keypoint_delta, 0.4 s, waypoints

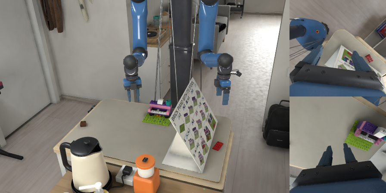R -107 788 1390, 0 100 0, 98 0 21, 37. L 383 787 1346, 0 100 0, 8 0 -100, 94. Base. Camera 938, -3 49 87, 100 6 0

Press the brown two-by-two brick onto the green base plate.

R500553500 L500554500 B500500500
